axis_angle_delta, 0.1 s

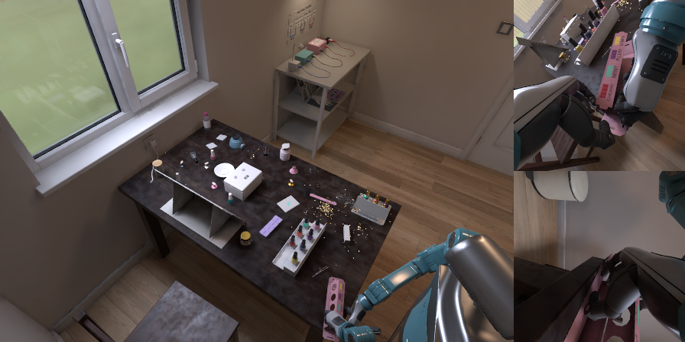R 370 -6 753, 76 14 -63, -18 98 0, 22, tips 17 21 106, 17 73 107, 6 43 74. L 366 49 801, -4 3 -100, -83 56 5, 22, tips 17 -21 106, 17 -73 107, 6 -44 74. Base. Camera 454 541 2058, 31 -64 -71, -90 -44 0

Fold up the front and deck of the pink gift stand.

right position: -0.2 -0.2 -1.1; rotation: -0.15 0.96 -0.22 0.9; gripper: 2.2; thumb: 1.0 0.0 0.1; index: 0.0 0.1 0.0; middle: 0.0 0.0 0.0
left position: -0.1 0.0 -0.3; rotation: 0.25 0.93 -0.25 0.2; gripper: 2.2; thumb: 0.0 0.0 0.0; index: 0.0 0.0 0.0; middle: 0.0 0.0 0.1
base: 0.0 0.0 0.0
